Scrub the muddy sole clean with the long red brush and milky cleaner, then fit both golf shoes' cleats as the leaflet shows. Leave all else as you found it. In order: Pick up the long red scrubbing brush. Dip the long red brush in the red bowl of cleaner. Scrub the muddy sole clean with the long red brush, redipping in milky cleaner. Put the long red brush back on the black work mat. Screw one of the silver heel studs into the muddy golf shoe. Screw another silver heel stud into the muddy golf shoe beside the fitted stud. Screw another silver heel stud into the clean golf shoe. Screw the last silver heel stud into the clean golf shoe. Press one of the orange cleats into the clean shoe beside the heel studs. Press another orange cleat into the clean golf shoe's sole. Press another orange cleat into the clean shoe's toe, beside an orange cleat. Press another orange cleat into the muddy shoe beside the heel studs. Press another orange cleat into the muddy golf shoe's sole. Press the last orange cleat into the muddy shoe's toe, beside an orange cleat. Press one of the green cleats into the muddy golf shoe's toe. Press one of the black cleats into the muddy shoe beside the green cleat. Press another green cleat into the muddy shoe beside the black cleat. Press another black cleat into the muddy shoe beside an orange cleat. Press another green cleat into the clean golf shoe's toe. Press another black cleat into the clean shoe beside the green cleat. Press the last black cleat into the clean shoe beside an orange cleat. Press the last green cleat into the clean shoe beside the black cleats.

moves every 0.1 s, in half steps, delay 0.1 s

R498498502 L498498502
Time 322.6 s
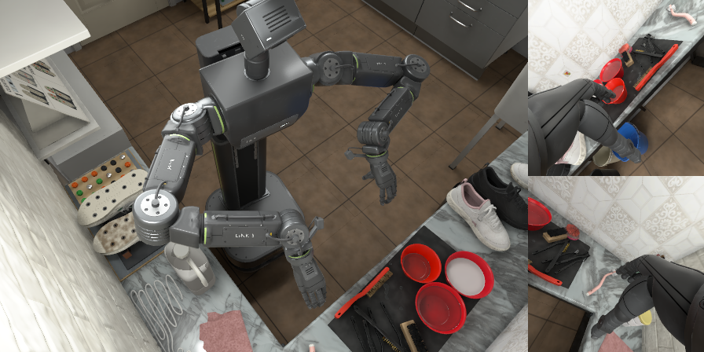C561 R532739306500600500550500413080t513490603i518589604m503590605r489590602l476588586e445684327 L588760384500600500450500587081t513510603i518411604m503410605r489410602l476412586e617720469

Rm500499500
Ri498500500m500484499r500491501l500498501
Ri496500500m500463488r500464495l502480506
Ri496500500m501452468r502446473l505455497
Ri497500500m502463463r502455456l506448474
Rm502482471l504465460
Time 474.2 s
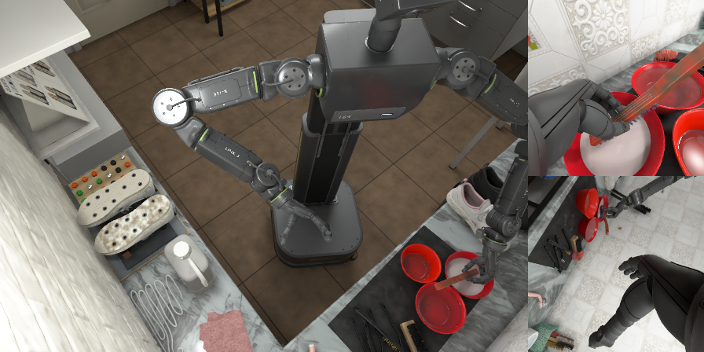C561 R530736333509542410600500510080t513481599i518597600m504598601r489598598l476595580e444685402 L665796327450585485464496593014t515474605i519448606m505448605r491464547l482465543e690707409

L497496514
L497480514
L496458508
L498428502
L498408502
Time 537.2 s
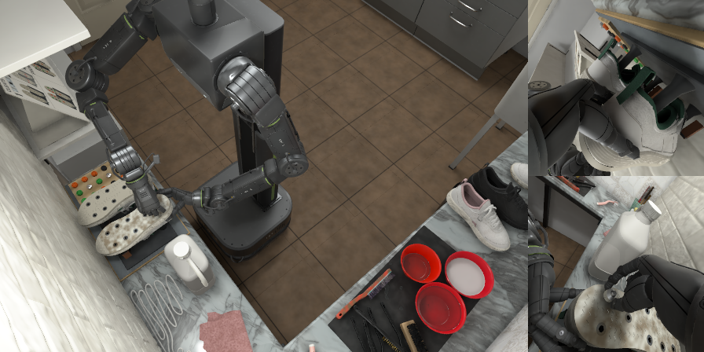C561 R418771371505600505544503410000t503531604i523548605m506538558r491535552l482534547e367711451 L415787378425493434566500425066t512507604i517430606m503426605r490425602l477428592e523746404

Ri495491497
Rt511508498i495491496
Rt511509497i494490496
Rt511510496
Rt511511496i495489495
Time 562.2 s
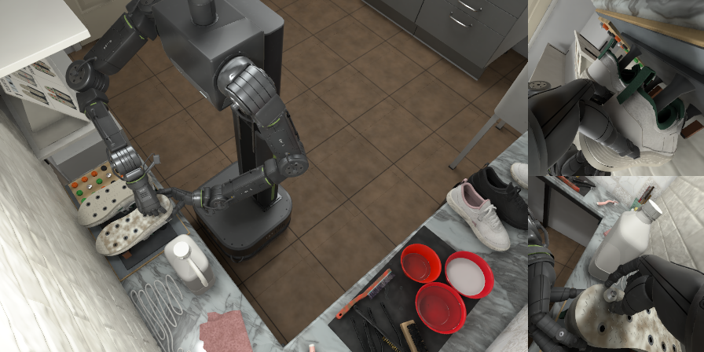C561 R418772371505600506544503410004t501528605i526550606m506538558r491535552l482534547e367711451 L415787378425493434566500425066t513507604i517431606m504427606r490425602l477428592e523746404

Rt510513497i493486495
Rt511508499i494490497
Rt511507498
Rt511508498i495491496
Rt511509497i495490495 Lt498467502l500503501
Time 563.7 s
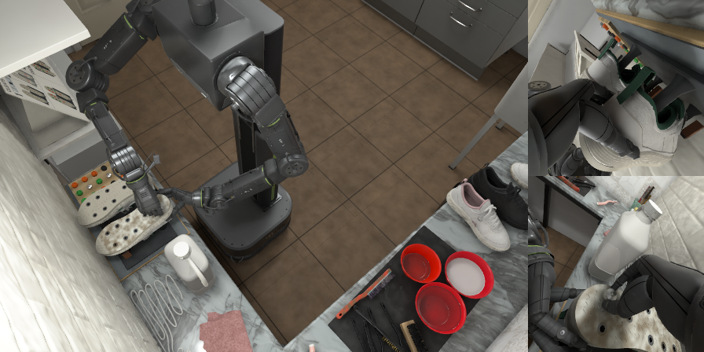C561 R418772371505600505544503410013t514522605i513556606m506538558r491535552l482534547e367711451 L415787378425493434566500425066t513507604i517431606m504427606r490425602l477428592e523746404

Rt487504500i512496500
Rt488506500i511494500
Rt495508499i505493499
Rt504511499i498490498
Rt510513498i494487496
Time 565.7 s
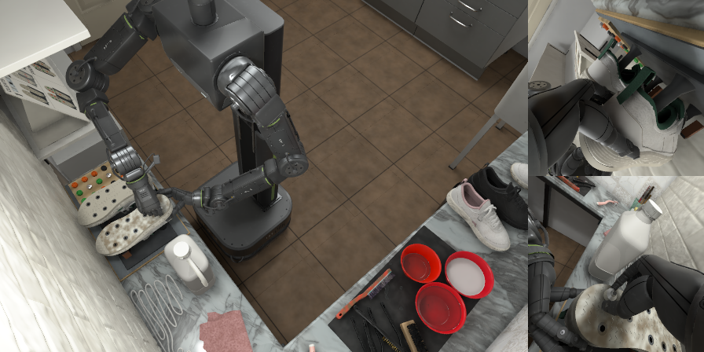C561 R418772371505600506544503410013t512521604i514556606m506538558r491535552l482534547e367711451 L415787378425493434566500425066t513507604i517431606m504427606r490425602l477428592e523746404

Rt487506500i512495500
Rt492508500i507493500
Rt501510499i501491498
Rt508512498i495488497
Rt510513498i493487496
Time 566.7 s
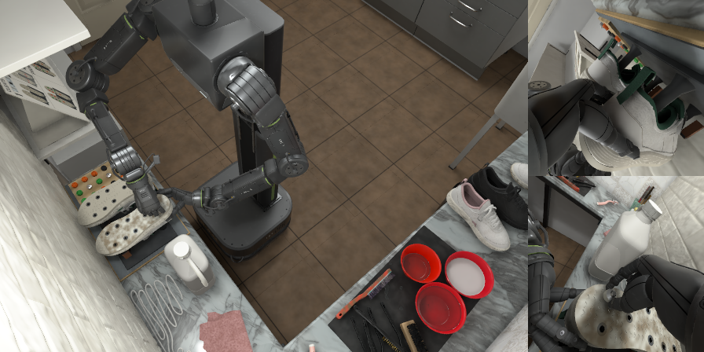C561 R418772371505600505544503410003t506528605i521550606m506538558r491535552l482534547e367711451 L415787378425493434566500425066t513507604i517431606m504427606r490425602l477428592e523746404

Rt510511496
Rt510512495i496488495
Rt509513495
hold
Rt503498500i498501500
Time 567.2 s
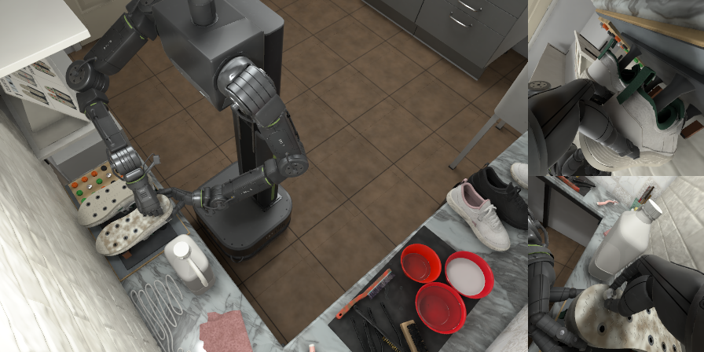C561 R418772371505600505544503410006t513526605i514552606m506538558r491535552l482534547e367711451 L415787378425493434566500425066t513507604i517431606m504427606r490425602l477428592e523746404

Rt502495500i498504500
Rt501495500i499504500
Rt496497500i504503500
Rt490501500i509499500
Rt487505500i512496500
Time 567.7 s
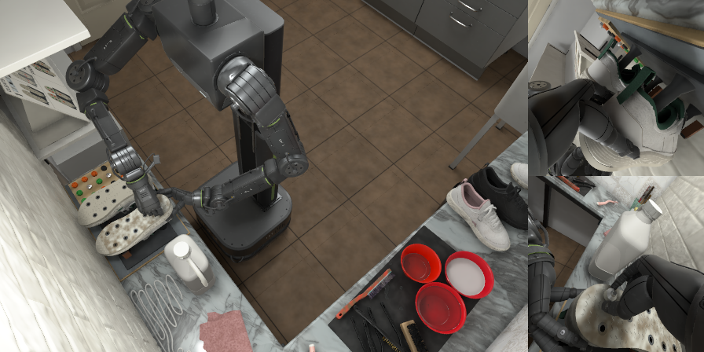C561 R418772371505600506544503410013t510522605i517556606m506538558r491535552l482534547e367711451 L415787378425493434566500425066t513507604i517431606m504427606r490425602l477428592e523746404

Rt489507500i509494500
Rt497508500i503492499
Rt505511499i497489497
Rt510513498i493486496
Rt511508499i494490497
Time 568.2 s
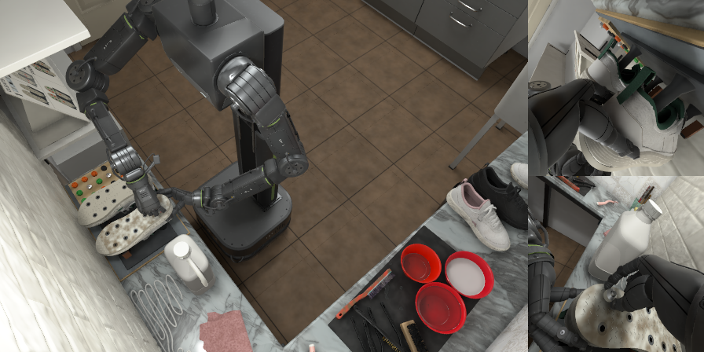C561 R418772371505600506544503410000t503531605i524548605m506538558r491535552l482534547e367711451 L415787378425493434566500425066t513507604i517431606m504427606r490425602l477428592e523746404

hold
Rt511508498
Rt510509497i495490495
Rt510510496
Rt510511496i495489495
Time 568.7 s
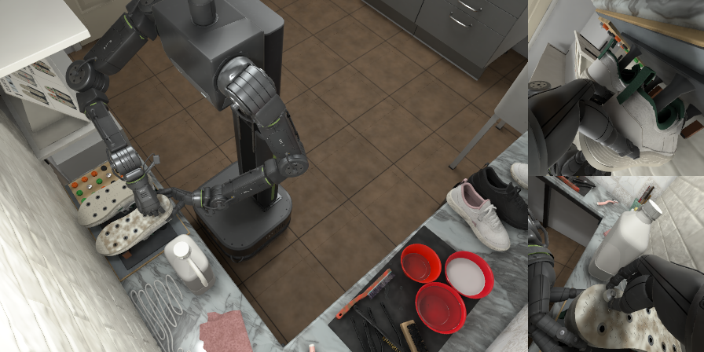C561 R418772371505600506544503410004t507528605i519551606m506538558r491535552l482534547e367711451 L415787378425493434566500425066t513507604i517431606m504427606r490425602l477428592e523746404

Rt510512495
Rt509513495i498487495
hold
Rt503500500i497501500
Rt502497500i498503500
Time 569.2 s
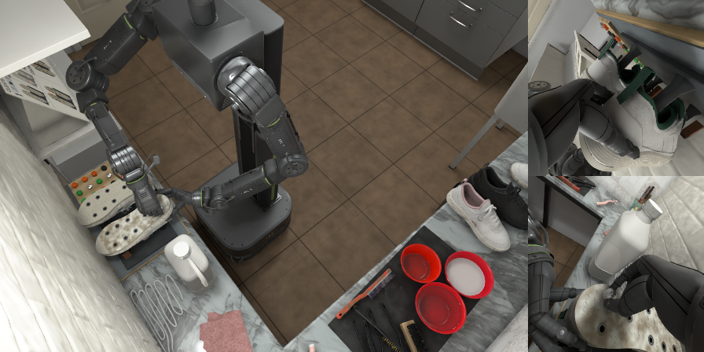C561 R418772371505600505544503410007t513526604i514553606m506538558r491535552l482534547e367711451 L415787378425493434566500425066t513507604i517431606m504427606r490425602l477428592e523746404

Rt501495500i498504500
Rt498496500i501503500 Lt499467502i500516498m500515497l501502500
Rt492499500i507501500
Rt488503500i512497500
R502500502t488506500i512494500
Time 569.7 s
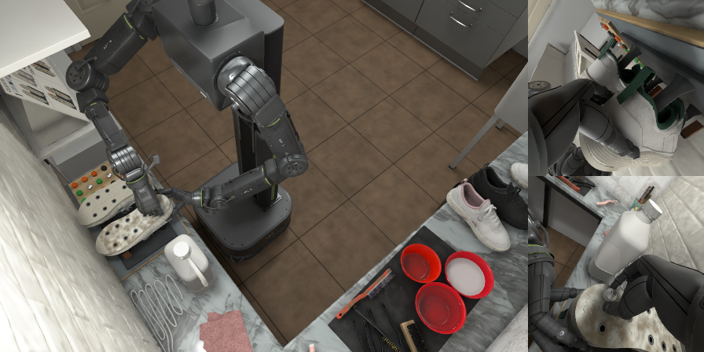C561 R418772371505600506544503410012t507522605i519556606m506538558r491535552l482534547e367711451 L415787378425493434566500425066t513507604i518431606m503427606r490425602l477428592e523746404

Rt494508499i506493499
Rt502510499i499490498
Rt509513498i494487496
Rt510512498i493487496
Rt511508499i495491497 Ll500503501
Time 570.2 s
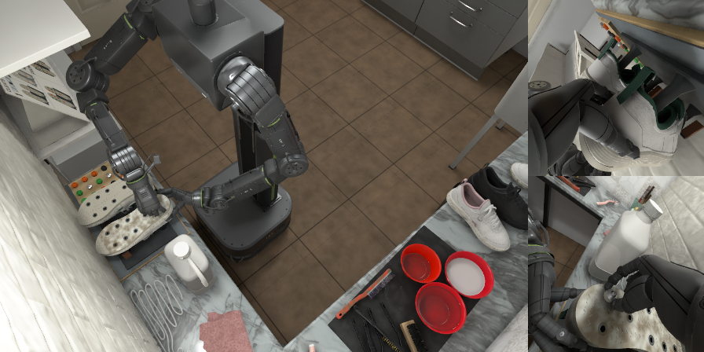C561 R418772371505600506544503410000t503530604i523547605m506538558r491535552l482534547e368711451 L415787378425493434566500425066t513507604i518431606m503427606r490425602l477428592e523746404

Ri495491497
Rt511509498i495491496
Rt511510497
Rt511511496i495490495
Rt511512495i496489495
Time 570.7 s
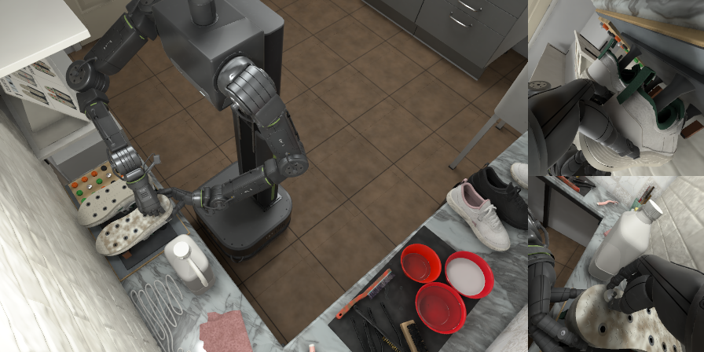C561 R419772371505600505544503410004t507528605i519551606m506538558r491535552l482534547e368711451 L415787378425493434566500425066t513507604i518431606m503427606r490425602l477428592e523746404

Ri496488495
Rt509513495
hold
Rt503498500i499502500
Rt501495500i499505500
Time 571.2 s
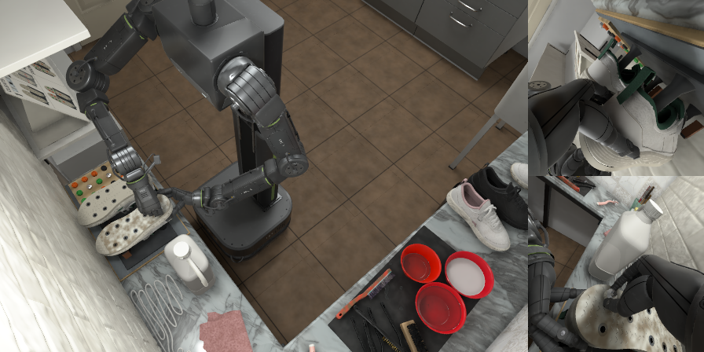C561 R419772371505600505544503410007t514526604i513552606m506538558r491535552l482534547e368711451 L415787378425493434566500425066t513507604i518431606m503427606r490425602l477428592e523746404

Rt499496500i500505500
Rt494498500i505502500
Rt489502500i510498500
Rt487505500i512495500
Rt491507500i509494500
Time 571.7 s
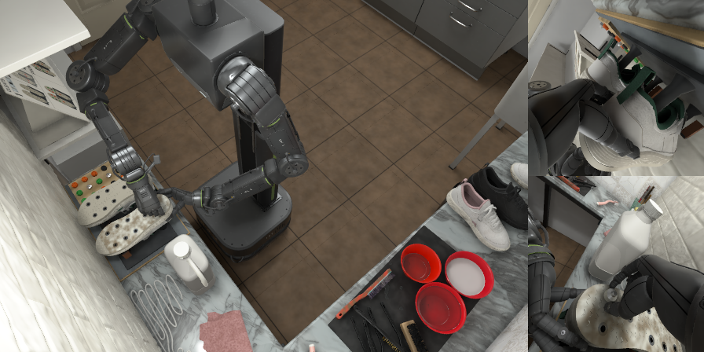C561 R418772371505600506544503410010t505524605i521555606m506538558r491535552l482534547e368711451 L415787378425493434566500425066t513507604i518431606m503427606r490425602l477428592e523746404

Rt499509500i502492499
Rt507512498i496488497
Rt510513498i493486496
Rt511508499i494491497
hold
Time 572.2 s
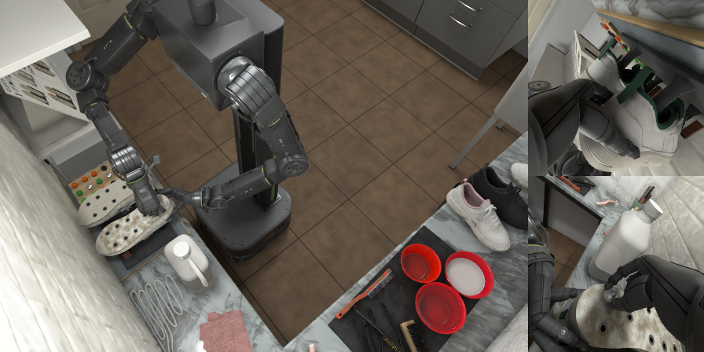C561 R419772371505600506544503410000t503530605i523548606m506538558r491535552l482534547e368711451 L415787378425493434566500425066t513507604i518431606m503427606r490425602l477428592e523746404

Rt511508498
Rt511510497i496490496
Rt511511496i496490495
Ri495489495
Rt510513495
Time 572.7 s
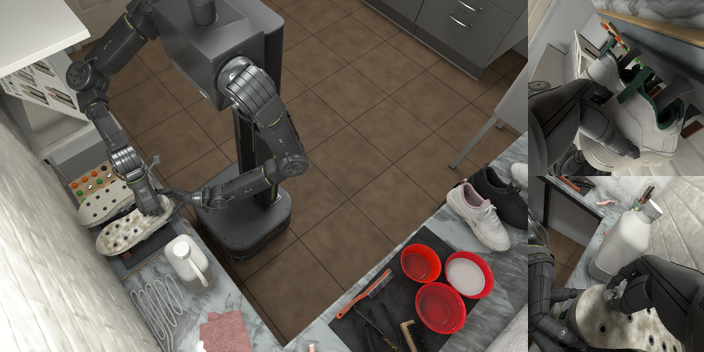C561 R419772371505600505544503410005t508527605i518551606m506538558r491535552l482534547e368711451 L415787378425493434566500425066t513507604i518431606m503427606r490425602l477428592e523746404

hold
Rt508514495i499487496
Rt503499500i498501500
Rt503496500i498504500
Rt501495500i499504500
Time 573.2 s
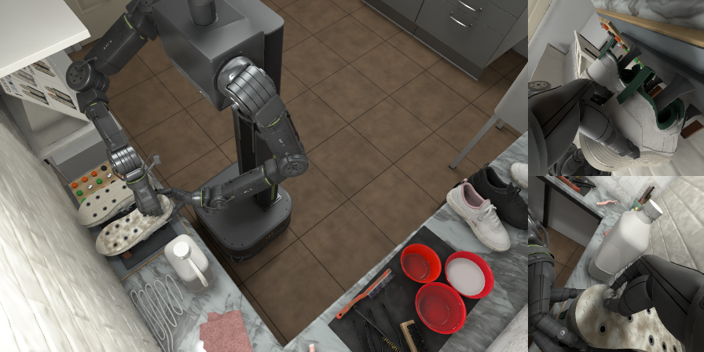C561 R419772371505600505544503410009t513525605i513554606m506538558r491535552l482534547e368711451 L415787378425493434566500425066t513507604i518431606m503427606r490425602l477428592e523746404

Rt497497500i502503500
Rt491500500i508500500
Rt487504500i512497500
Rt488506500i511494500
Rt495508499i505493499
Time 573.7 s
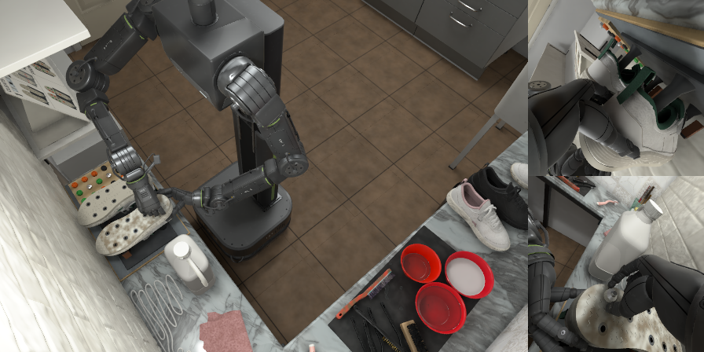C561 R418772371505600506544503410009t502524605i524554606m506538558r491535552l482534547e368711451 L415787378425493434566500425066t513507604i518431606m503427606r490425602l477428592e523746404

Rt504511499i498490498
Rt510513498i493487496
Rt512508499
Ri495491497
Ri496491497
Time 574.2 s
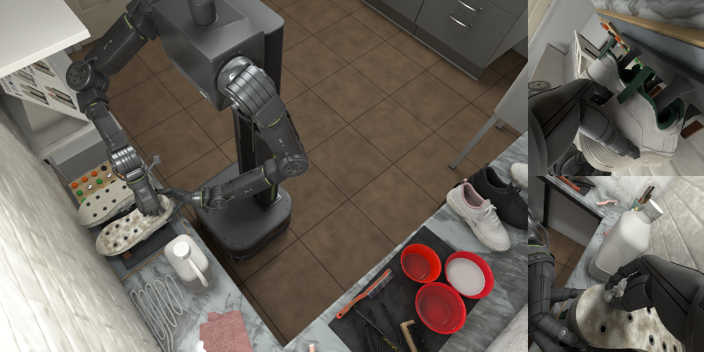C561 R419772371505600506544503410001t505530605i522548606m506538558r491535552l482534547e368711451 L415787378425493434566500425066t513507604i518431606m503427606r490425602l477428592e523746404

Rt509509498
Rt509510497i496490496
R500500502t510510497
Rt510511496i496489495
Ri496489495
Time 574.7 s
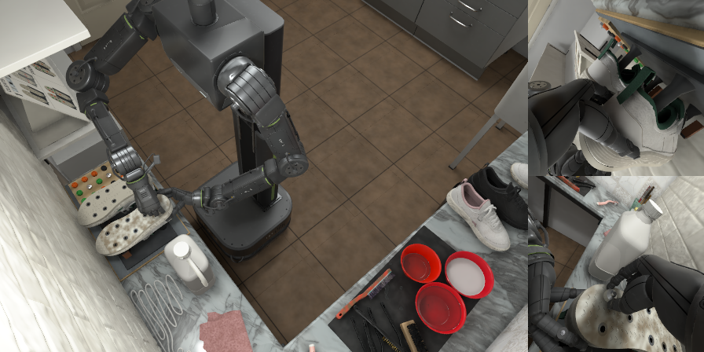C561 R418772371505600505544503410004t508527605i519550606m506538558r491535552l482534547e368711451 L415787378425493434566500425066t513507604i518431606m503427606r490425602l477428592e523746404

hold
Rt501500500i498501500
Rt499497500i500503500
Rt498496500i501504500
Rt498497499i503503499
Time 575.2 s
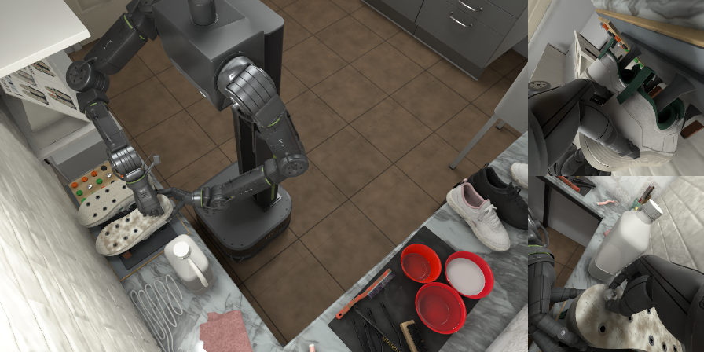C561 R418772371505600506544503410009t509524605i517554606m506538558r491535552l482534547e368711451 L415787378425493434566500425066t513507604i518431606m503427606r490425602l477428592e523746404

Rt495499500i505500500
Rt492502500i507497500
Rt492505500i507495500
Rt496506500i504495500
Rt503509499i499492499
